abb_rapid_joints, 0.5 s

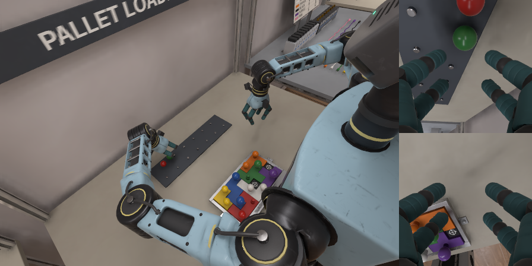R joints 78 72 -91 127 -101 82 -14, 375 -258 1010, 0 0 -100, -35 -94 0, 40, tips 19 -28 131, 19 28 131, -19 28 131, -19 -28 131. L joints 68 23 -82 59 -89 60 44, 597 74 935, 11 -41 -91, 97 25 0, 38, tips 18 27 131, 19 -27 131, -19 -27 131, -19 27 131. Torso joints 813. Base. Camera 92 326 1651, 49 -43 -76, -73 -68 -8
T_ROB_R: MoveAbsJ [78.1,72.1,-91.2,126.8,-100.6,82.5,-13.7], vmax, fine, tool0;
T_ROB_R: g_MoveTo 39.6;
T_ROB_R: Set_thumb [18.7,-27.9,131.0];
T_ROB_R: Set_index [18.6,28.0,131.0];
T_ROB_R: Set_middle [-18.6,28.2,130.9];
T_ROB_R: Set_ring [-18.6,-28.1,131.2];
T_ROB_L: MoveAbsJ [67.6,23.1,-81.8,58.7,-89.1,60.0,43.5], vmax, fine, tool0;
T_ROB_L: g_MoveTo 38.4;
T_ROB_L: Set_thumb [18.2,27.3,131.3];
T_ROB_L: Set_index [18.6,-27.2,131.2];
T_ROB_L: Set_middle [-18.6,-27.2,131.0];
T_ROB_L: Set_ring [-18.6,26.8,131.1];
Set_torso [812.5];
Set_base [0.0,0.0,0.0];

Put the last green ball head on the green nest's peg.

T_ROB_R: g_MoveTo 39.7;
T_ROB_R: Set_thumb [18.7,-27.7,131.0];
T_ROB_R: Set_index [18.6,27.7,130.9];
T_ROB_R: Set_middle [-18.6,28.4,130.9];
T_ROB_R: Set_ring [-18.6,-28.2,131.2];
T_ROB_L: MoveAbsJ [65.5,19.1,-82.1,52.5,-89.0,57.8,40.6], vmax, fine, tool0;
T_ROB_L: g_MoveTo 38.0;
T_ROB_L: Set_thumb [18.2,27.2,131.2];
T_ROB_L: Set_index [18.6,-26.8,131.1];
T_ROB_L: Set_ring [-18.6,26.6,130.9];
Set_base [0.2,0.3,0.0];
